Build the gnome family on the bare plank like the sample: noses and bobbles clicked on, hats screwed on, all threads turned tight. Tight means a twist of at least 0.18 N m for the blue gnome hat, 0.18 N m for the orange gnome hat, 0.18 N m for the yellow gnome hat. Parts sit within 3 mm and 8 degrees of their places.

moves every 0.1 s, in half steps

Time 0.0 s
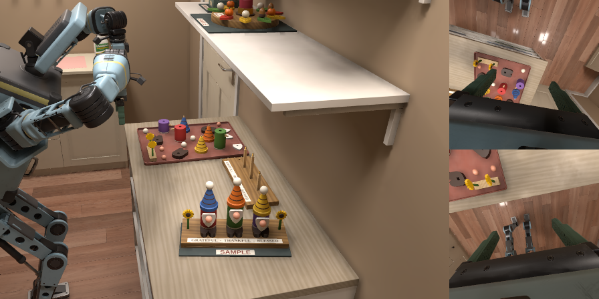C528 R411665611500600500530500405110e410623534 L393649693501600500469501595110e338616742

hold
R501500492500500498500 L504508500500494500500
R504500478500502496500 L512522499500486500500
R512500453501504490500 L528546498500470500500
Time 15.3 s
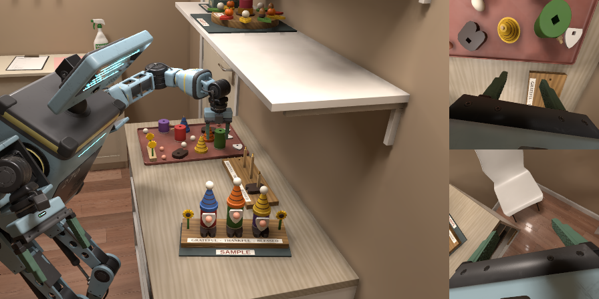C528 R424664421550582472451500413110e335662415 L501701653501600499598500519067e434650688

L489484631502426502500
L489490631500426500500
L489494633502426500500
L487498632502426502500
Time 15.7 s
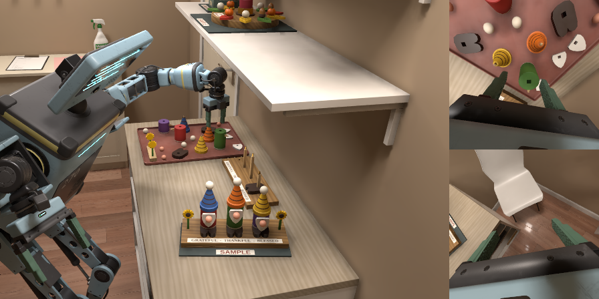C528 R424664421550582472451500413110e335662415 L498699682500600499572500569067e424656693

L488504629502426500500
L490518623502430500500
L489534615502436500500
L491552593502448500500
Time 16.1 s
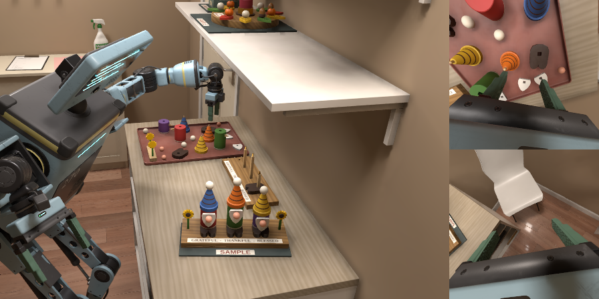C528 R424664421550582472451500413110e335662415 L495705708500600499528501596067e420658695

L494564571502460500500
L497554542502476500500
L500536520502488500500
L501516508
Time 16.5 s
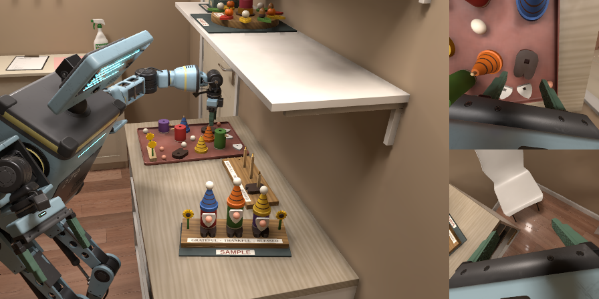C528 R424664421550582472451500413110e335662415 L494715717500600500511500599067e421659694

hold
hold
L504504500
L506508500
L504520500
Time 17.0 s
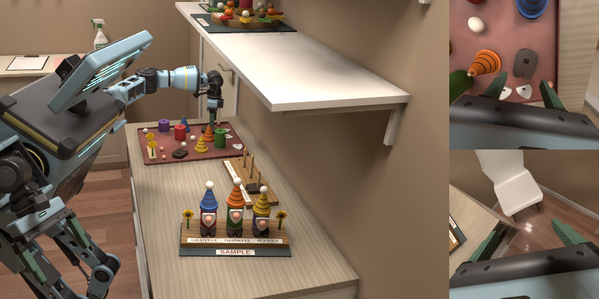C528 R424664421550582472451500413110e335662415 L495716717500600500512500599067e422659694

L502532502
L500542502
L498546500
L498536500
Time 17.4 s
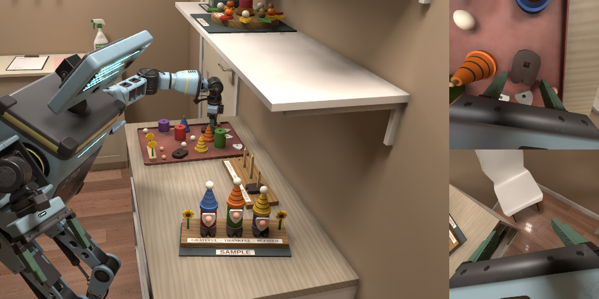C528 R424664421550582472451500413110e335662415 L495725717500600500512500599067e423659694

L500522500
L500510500
hold
hold
L502502500500500500475
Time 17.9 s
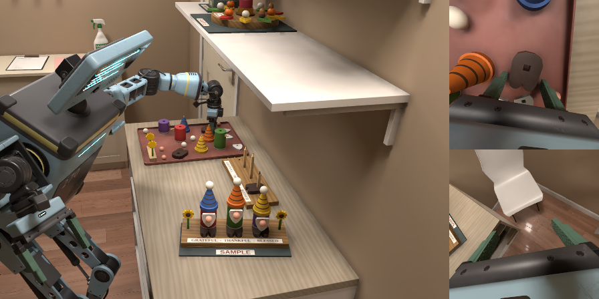C528 R424664421550582472451500413110e335662415 L495727717500600500512500599067e423660693

hold
hold
L500502500
hold
hold
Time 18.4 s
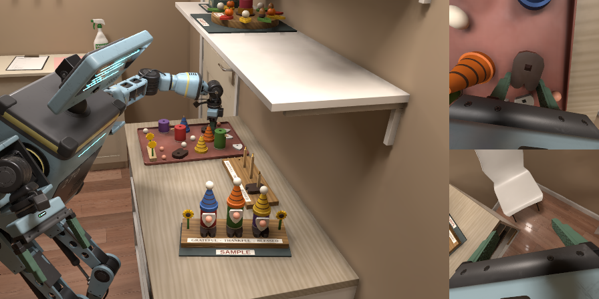C528 R424664421550582472451500413110e335662415 L495727717500600500512500599051e423660693

L500488498
L502468494500504500500
L507436483500512500500
L510412469500522500500
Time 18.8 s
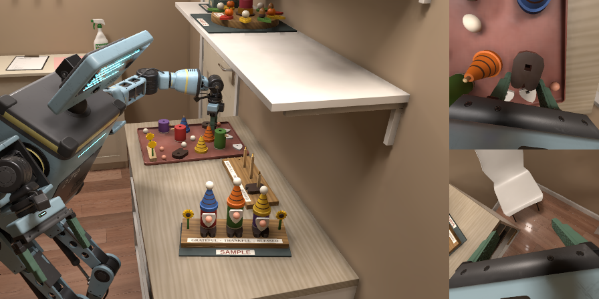C528 R424664421550582472451500413110e335662415 L496717714500600500518500598051e422659694

L516400449500536500500
L521404432500548502500
L529426411500564502500
L533454393500576502500
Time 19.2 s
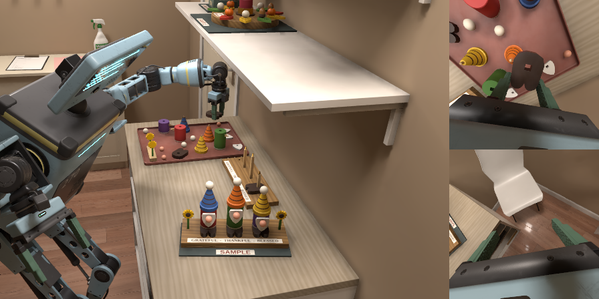C528 R424664421550582472451500413110e335662415 L501699697500600501557499582051e425656693

Re500500498 L537472381498584500500e537476483
L538480373498592500500e542472477
L540482370498594500500
L538484371500592500500
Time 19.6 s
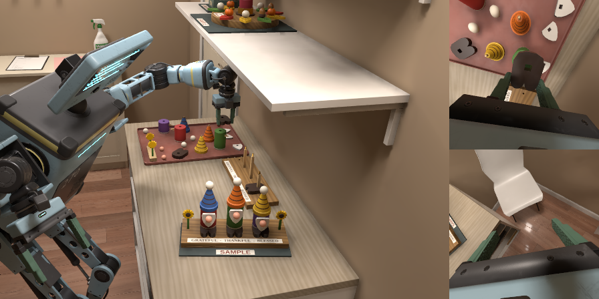C528 R424664421550582472451500413110e335662414 L510694669500600500596500526051e434651688

L540484370498592500500
L540484370498592502500
L538484373500592500500e566466443
L540482370500594500500
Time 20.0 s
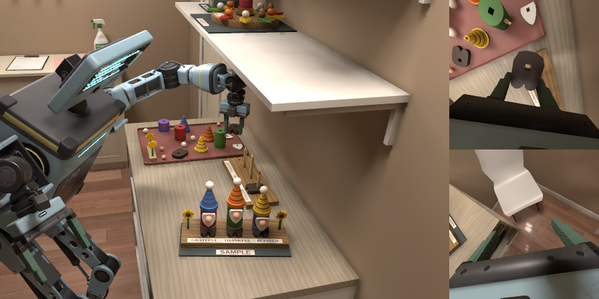C528 R424664421550582472451500413110e335662414 L518691641500600501590500457051e448645677

L540480370498594500500
L538484373498590500500
L535488385498582500500
L530494403500570500500
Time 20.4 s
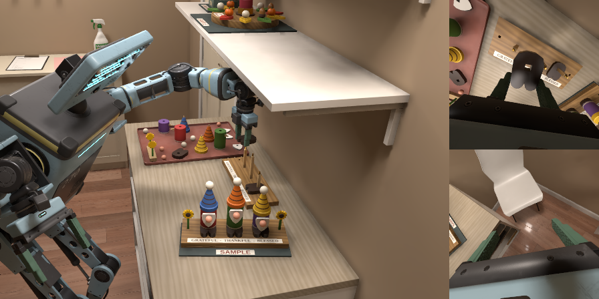C528 R424664421550582472451500413110e335662414 L526688614499600500545501411051e463641659

L521504434500548498500
L511512465498528498500
L505518488498512500500
L502520496
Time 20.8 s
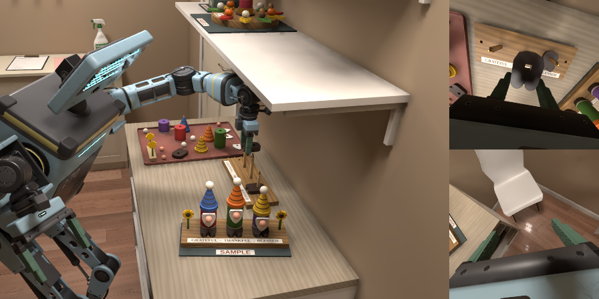C528 R424664421550582472451500413110e335662414 L528691606500600500527500404051e467642652

L500514500
L498508502
hold
L500502500
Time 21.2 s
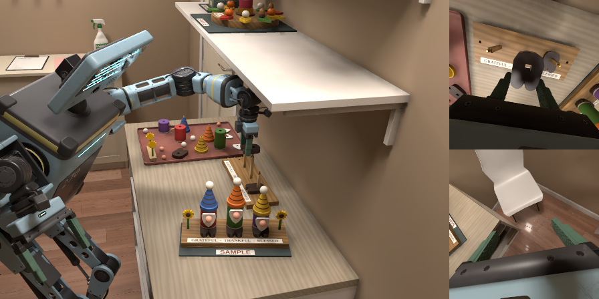C528 R424664421550582472451500413110e335662414 L528692606500600500527500404051e467642652

hold
hold
L500500502500502498500
L500500504500502496500
L500502504500502496500
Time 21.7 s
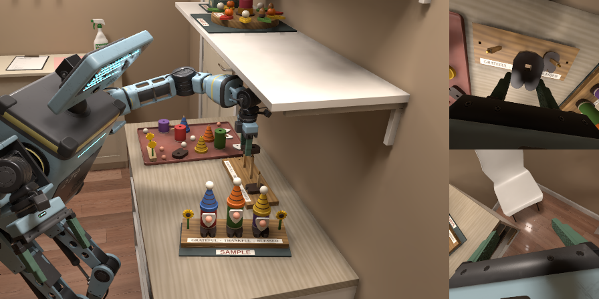C528 R424664421550582472451500413110e335662414 L528692607501600500526500404051e467643653

L500504502
L500508502
L500514502
L500520500e500500500
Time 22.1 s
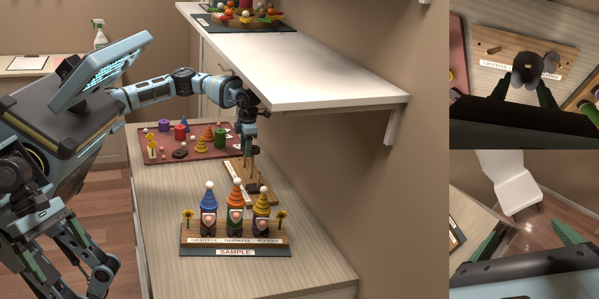C528 R424664421550582472451500413110e335662414 L528694607502600500526499403051e466643654

L500524500
L500520500
L500518500
L500512500
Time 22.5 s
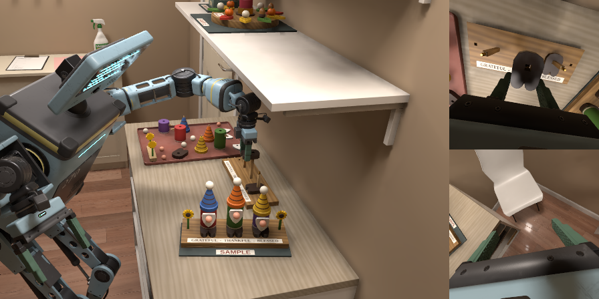C528 R424664421550582472451500413110e335663414 L528699607502600500526499403051e467644654

L500508500
hold
hold
hold
L500504500
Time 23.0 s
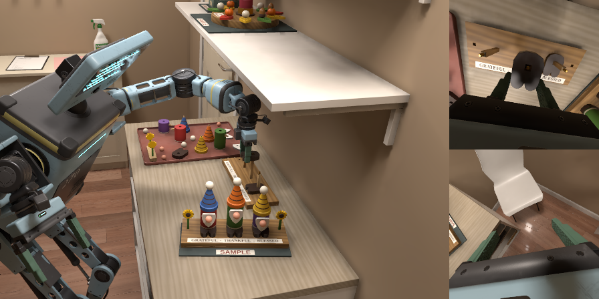C528 R424664421550582472451500413110e335663414 L528700607502600500526499403051e467645654

L500512500
L500524500
L500534500
L500546500
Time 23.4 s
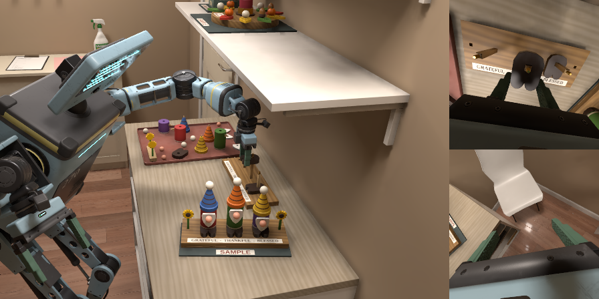C528 R424664421550582472451500413110e335663414 L528705607502600500526499403051e467647654

L500552500
L500556500
L500556498
L500548498
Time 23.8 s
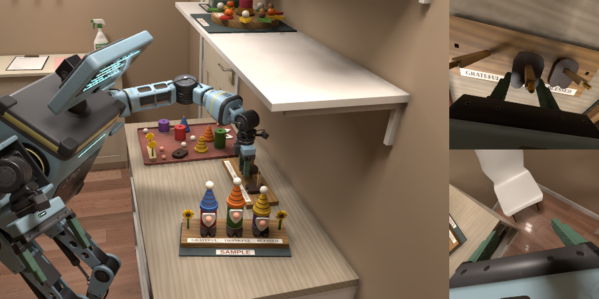C528 R424664421550582472451500413110e335663414 L528717607502600500526499403051e468652654

L500538500
L500526500
L500516500
L500506500
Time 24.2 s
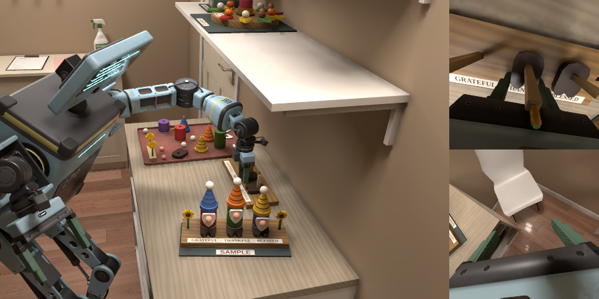C528 R424664421550582472451500413110e335663414 L529723607502600500526499403051e468655654

hold
hold
L500500500500500500510
hold
hold
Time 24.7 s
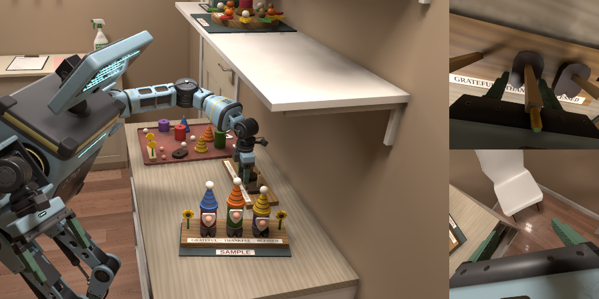C528 R424664421550582472451500413110e335663414 L529723607502600500526499403061e468655654

hold
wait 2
L500488500
L496474502500504500500
L485462511502516500500
